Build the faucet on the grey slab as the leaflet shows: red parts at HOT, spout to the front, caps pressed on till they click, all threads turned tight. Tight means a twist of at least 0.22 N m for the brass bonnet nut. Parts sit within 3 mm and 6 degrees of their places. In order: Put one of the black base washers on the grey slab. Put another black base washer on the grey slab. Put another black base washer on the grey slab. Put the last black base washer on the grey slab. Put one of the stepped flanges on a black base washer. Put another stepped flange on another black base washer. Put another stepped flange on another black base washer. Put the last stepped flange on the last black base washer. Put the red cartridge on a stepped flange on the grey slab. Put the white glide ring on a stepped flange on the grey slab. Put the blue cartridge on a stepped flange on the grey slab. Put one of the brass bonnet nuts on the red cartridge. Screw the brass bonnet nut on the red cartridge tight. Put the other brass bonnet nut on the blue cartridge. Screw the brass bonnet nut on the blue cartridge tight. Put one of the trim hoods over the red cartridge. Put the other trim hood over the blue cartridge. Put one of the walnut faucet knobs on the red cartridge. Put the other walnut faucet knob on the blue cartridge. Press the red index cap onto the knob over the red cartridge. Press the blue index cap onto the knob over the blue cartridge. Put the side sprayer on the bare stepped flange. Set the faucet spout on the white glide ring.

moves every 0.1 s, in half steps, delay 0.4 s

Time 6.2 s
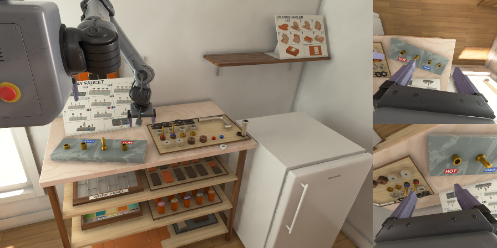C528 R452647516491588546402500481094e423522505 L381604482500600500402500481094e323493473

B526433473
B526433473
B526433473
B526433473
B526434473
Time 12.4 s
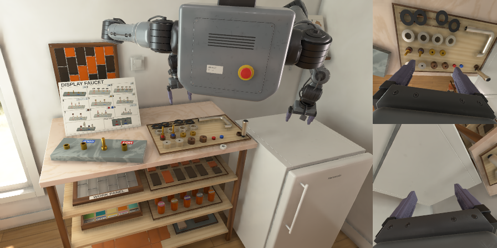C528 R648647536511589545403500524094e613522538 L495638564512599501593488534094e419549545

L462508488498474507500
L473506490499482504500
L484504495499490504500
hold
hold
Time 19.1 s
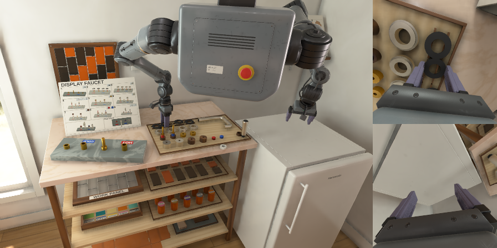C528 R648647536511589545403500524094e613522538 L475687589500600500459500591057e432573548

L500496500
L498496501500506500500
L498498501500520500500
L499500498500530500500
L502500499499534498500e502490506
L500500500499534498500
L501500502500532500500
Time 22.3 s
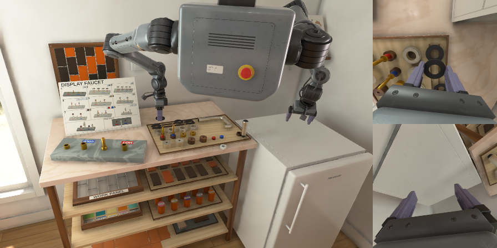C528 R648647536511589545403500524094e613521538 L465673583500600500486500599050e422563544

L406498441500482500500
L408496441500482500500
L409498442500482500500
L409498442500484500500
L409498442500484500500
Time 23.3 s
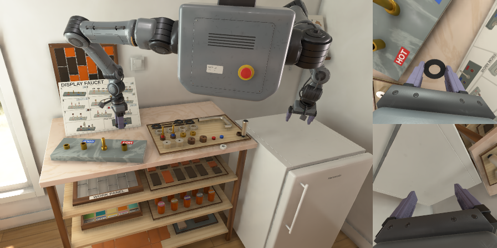C528 R648647536511589545403500524094e613521538 L414671550500600500454500589050e398543508

L409498442500482500500
L409498442500482500500
L409498442501484502500
L416500444501484502500
L427504453500486500500
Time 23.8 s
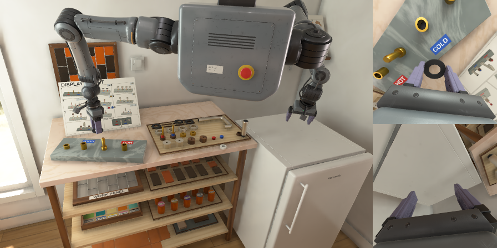C528 R648647536511589545403500524094e613521538 L388670534500600500439501579050e396536497

L454518471500492500500
L479528488
L497522499
L500508500
hold
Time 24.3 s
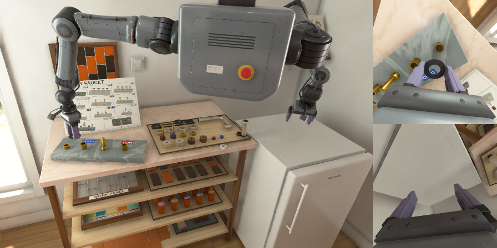C528 R648647535511589545403500524094e613521538 L365670520500600500428500569050e396535494

hold
L490500491491500510500
L481500481479500520500
L478500480475500521500
L478502480475500521500
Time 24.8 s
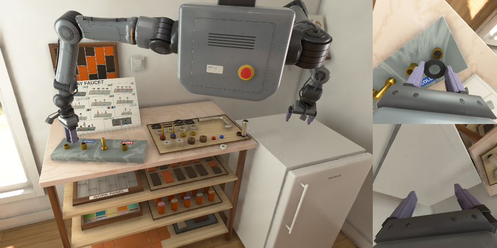C528 R648647536511589545403500524094e613521538 L364674519500600500428500569050e396538497

L484508484477500520500
L490514491483500518500
L497510497489500512500
L499504498
hold
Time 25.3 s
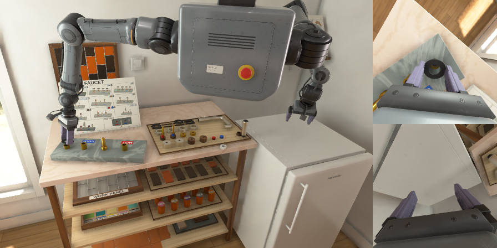C528 R648647536511589545403500524094e613521538 L359674515485597483428501569050e396540501

L500500500
hold
L500504500
L500508500
L500508500
L500508500
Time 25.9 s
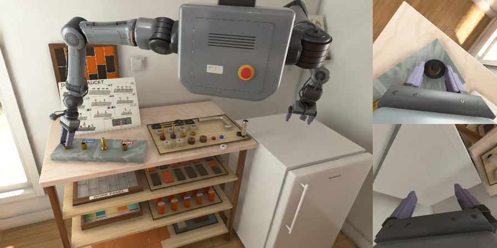C528 R648647536511588545403500524094e613521538 L358676513476594475428500569050e397544505

L497506499503500497500
L497504497506500494500
L497504497514500487500
L497504499521500480500
L497504497523500480500
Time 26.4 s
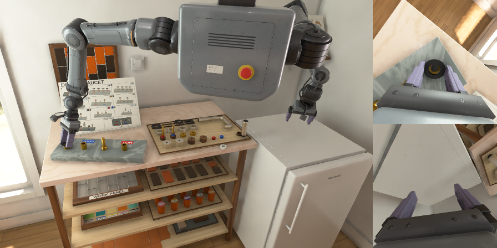C528 R648647536511589545403500524094e613521538 L358678513477594475428500569050e398545506

L499506498523500480500
L500508500519500483500
L501508502514500487500
L501508502508500493500
L500508500
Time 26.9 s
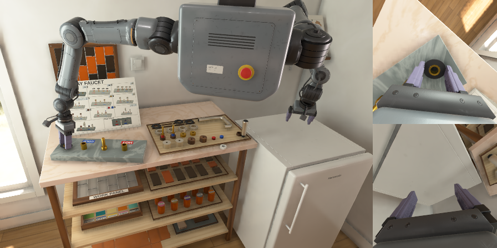C528 R648647536511588545403500524094e613521538 L357680513492599491428500569050e397543503

L500508500
L500508500
L500506500
L500506500
L500506500
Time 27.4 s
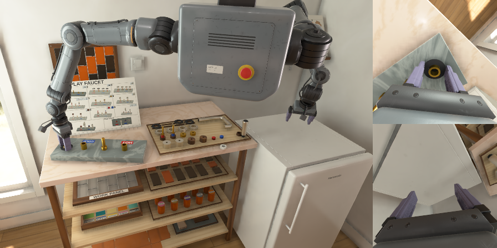C528 R648647536511589545403500524094e613521538 L357681513500600500428500569050e397546504

L500510500
hold
hold
L502506499
L502502499498500501514
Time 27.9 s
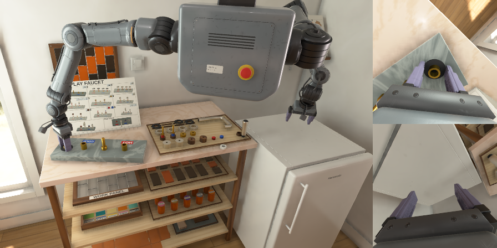C528 R648647536511588545403500524094e613521538 L357683513500600500428500569050e397547505

hold
hold
hold
hold
hold
L500496500
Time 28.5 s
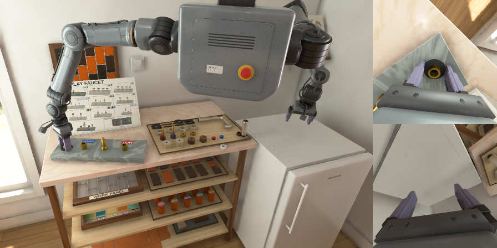C528 R648647536511589545403500524094e613522538 L357683513501600500428501569050e397547505

L500474500
L506452504500502500500
Re500498500 L533450523500504500500e495442472
L565462541499504498500
L584480554499506498500
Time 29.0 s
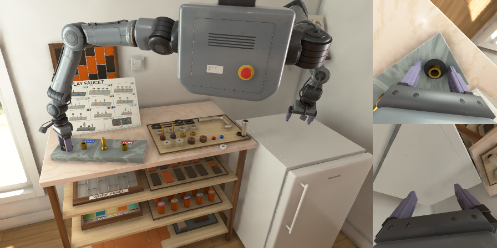C528 R648647536511588545403500524094e613521538 L358682513500600499428501569064e397547505

L590494558499506498500
L591500558497506499500
L592500559497506499500
L591500558499504498500
L593502557499504498500
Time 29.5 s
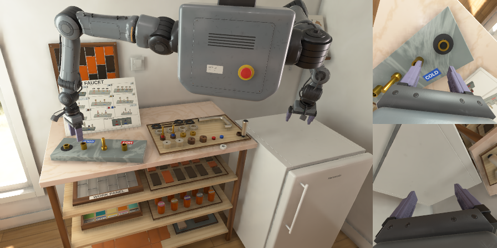C528 R648647536511588545403500524094e613521538 L370672521500600499430501572064e396534499

L591502558497506499500
L592500559497506499500
L591500558500506500500
L591500556500506500500
L591500558499504498500
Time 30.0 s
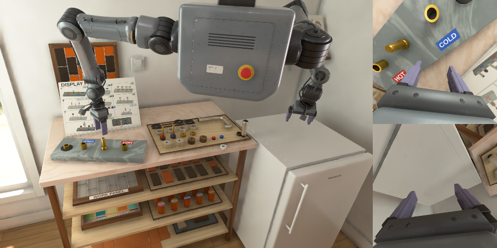C528 R648647536511589545403500524094e613521538 L398672538501600498434503575064e397536502

L592500559497504499500
L590502558497506499500
L591502558499506498500
L591500558500506500500
L591500558498506501500e541540564
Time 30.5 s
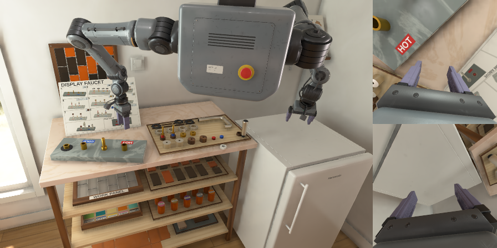C528 R648647536511588545403500524094e613521538 L424672555502600497438504579064e399546511

L591500558497504499500e549536570
L590500560500504500500
L590500558500506500500
L591500558497506499500
L591500558497506499500
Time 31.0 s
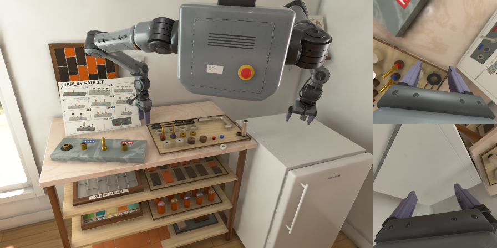C528 R648647536511588545403500524094e613521538 L449672571502600495443505582064e408558527

L591500558500506500500
L591502556500504500500
L589506556500504500500
L578518549500506500500
L562532538
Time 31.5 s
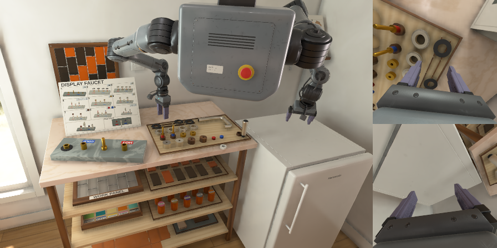C528 R648647536511588545403500524094e613521538 L472672585503600493447507585064e425568544

L534540520500502500500
L513540506
L500524500
L499508498
hold
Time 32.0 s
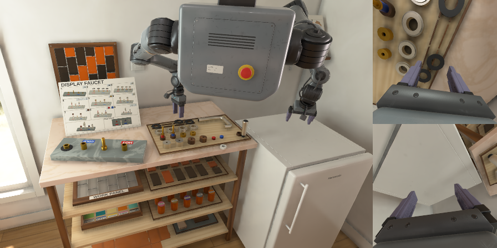C528 R648647536511588545403500524094e613521538 L496677600503600493451508587064e448574557

hold
L497512499
L496524499
L497526499
L499520498500500500460
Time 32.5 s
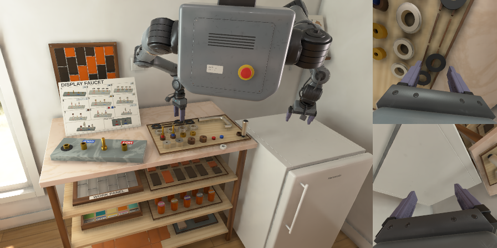C528 R648647536511588545403500524094e613521538 L496681600503600493451507587064e452577557

L499512498500500500460
L500506500500500500460
hold
L500500500500500500490
L500500500500500500490
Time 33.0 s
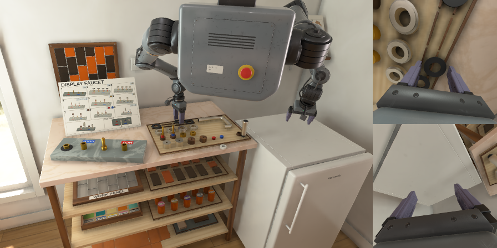C528 R648647536511589545403500524094e613521538 L496687600502600493451507587064e454579557

L500500500500500500490
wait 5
L495476498e482482504
L489450493500498500500
L473432482
L457428468500498500500
L438442454502496499500
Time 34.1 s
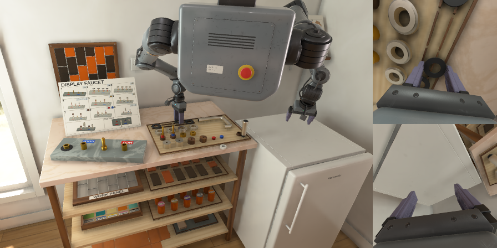C528 R648647536511589545403500524094e613521538 L496687599502600493451508587053e454580557

L424464444500496500500
L417484437500496500500
L415494438500496500500
L415496436501496502500
L415498436501496502500
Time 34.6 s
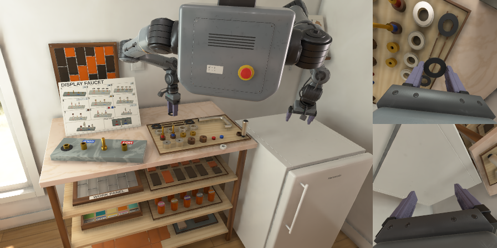C528 R648647536511588545403500524094e613521538 L484670591503600494449506586053e436570552

L415500436502496499500
L415498438
L415498438500496500500
L415498438
L415498436503496501500
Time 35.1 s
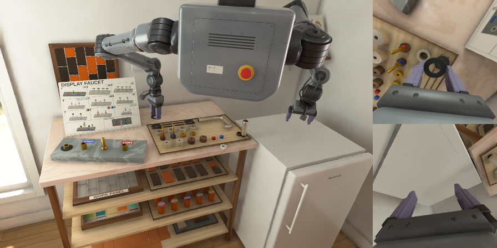C528 R648647536511589545403500524094e613521538 L460668574502600495446505584053e415563535

L415498436
L415498436502496499500
L415498438500496500500
L415496438501496502500
L415498438503496501500e490456451
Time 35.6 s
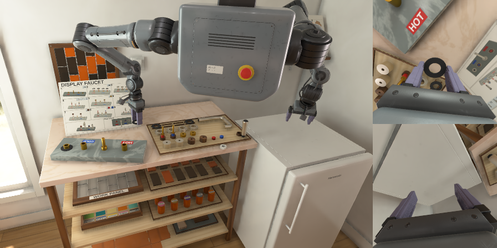C528 R648647536511589545403500524094e613521538 L436667556501600497443503582053e401550517

L415498436
L415498438503496501500
L415498436
L417498437501496502500
L421500442
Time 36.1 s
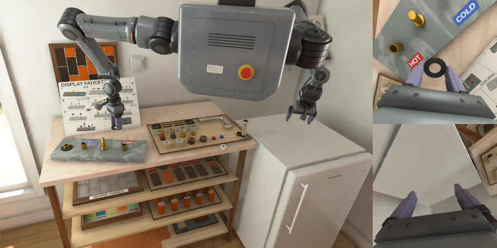C528 R648647536511589545403500524094e613521538 L415667540501600498440502580053e397536502

L433506451502498499500
L458518470502498499500
L483528487
L497522499
hold
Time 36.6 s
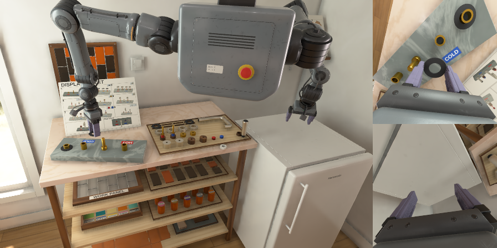C528 R648647536511589545403500524094e613521538 L390667522500600499437501578053e396527494

hold
hold
L491500492491500511500
L480500484482500521500
L479502482479500524500
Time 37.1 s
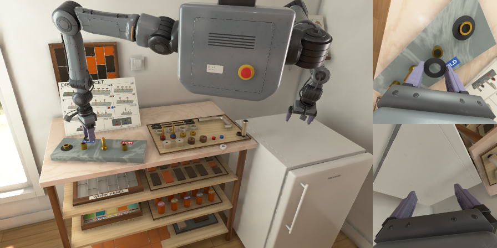C528 R648647536511588545403500524094e613521538 L386671519500600500437500578053e396530495

L479502482479500526500
L483508487481500524500
L489514493484500520500
L496512499491500511500
hold
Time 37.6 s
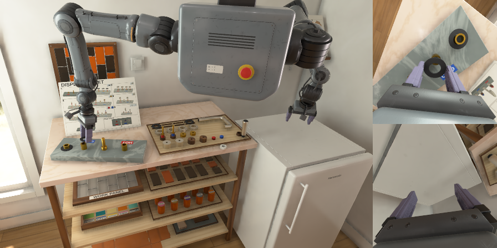C528 R648647536511589545403500524094e613521538 L382671515485598487437500577053e396532498

hold
L499498498500500500500
L502500499
L500504500
L499508498
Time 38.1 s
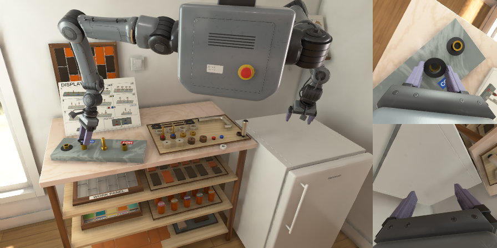C528 R648647536511589545403500524094e613521538 L380673514474594478437500577053e397538503

L499508498
L499508498
L497506499501500497500
L497504499506500494500
L497504497512500485500
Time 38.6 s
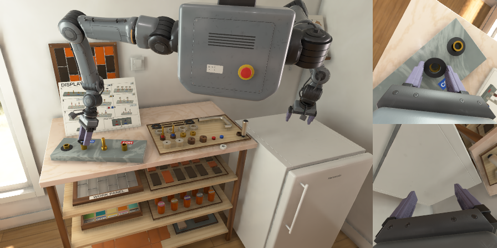C528 R648647536511589545403500524094e613521538 L380674514474594478437500577053e397538503

L499504498518500479500
L497504499519500476500
L499504498519500476500
L500506500516500480500
L500506500512500485500
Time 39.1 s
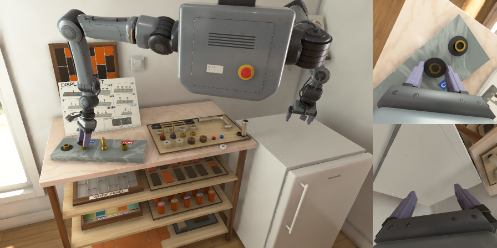C528 R648647536511588545403500524094e613521538 L379676513482597484437500577053e397537502

L500508500506500492500
L500510500
L500510500
L500510500
L500510500
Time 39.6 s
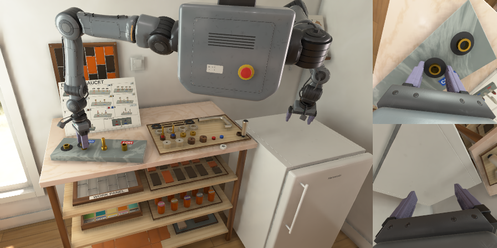C528 R648647536511589545403500524094e613521538 L379677513499600499437500578053e396535500

L500510500
L500510500
L500510500
L500508500
L500506500
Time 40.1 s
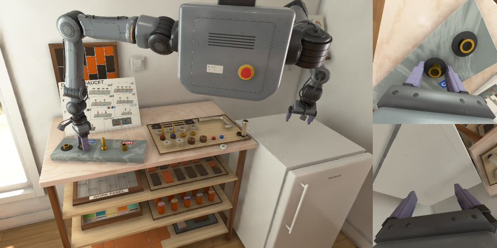C528 R648647536511589545403500524094e613521538 L379680513500600499437501578053e396537501

L500506500
L500506500
hold
hold
L500500500
